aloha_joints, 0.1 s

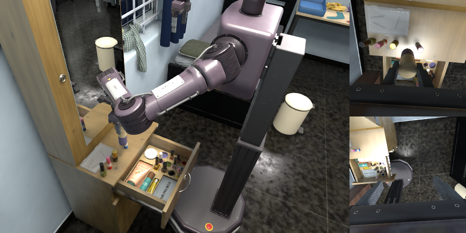R joints 153 44 -130 123 -76 40 158, 391 -208 1242, 0 0 -100, 0 -100 0, 110. L joints 56 50 -76 94 -78 -22 129, 449 244 904, 1 0 -100, 1 -100 0, 38. Torso joints 853. Base. Camera -35 886 1730, 25 -69 -68, -91 -41 8
[0.985, 0.876, -1.323, 1.642, -1.366, -0.380, 2.257, 0.34, 2.678, 0.775, -2.268, 2.143, -1.327, 0.695, 2.753, 1.00, 0.853, 0.000, 0.000, 0.000]

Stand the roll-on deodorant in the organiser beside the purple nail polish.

[1.085, 0.877, -1.467, 1.785, -1.355, -0.358, 2.430, 0.30, 2.677, 0.775, -2.270, 2.142, -1.327, 0.694, 2.752, 1.00, 0.853, 0.000, 0.000, 0.000]
